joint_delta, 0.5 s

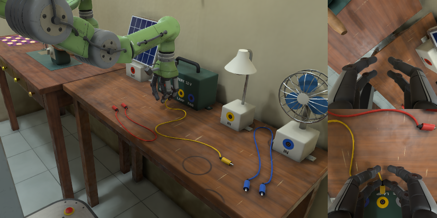R joints -12 -8 52 51 140 118 61, 497 -108 53, -1 0 -100, -2 100 0, 14, tips 19 -10 147, 18 20 147, -18 9 146, -18 -9 146. L joints 23 -27 79 53 136 125 -106, 447 355 135, 6 2 -100, 78 -63 3, 24, tips 18 20 147, 18 -20 147, -18 -20 147, -18 20 146. Torso joints 747. Base. Camera -147 -829 522, 59 66 -47, 76 -66 2

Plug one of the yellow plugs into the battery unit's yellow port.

R502517474513525443528501t500500500i500501500m500486494r500514494 L500500500500500500500501t500500500i500500501m500500501r500500501 B500500500
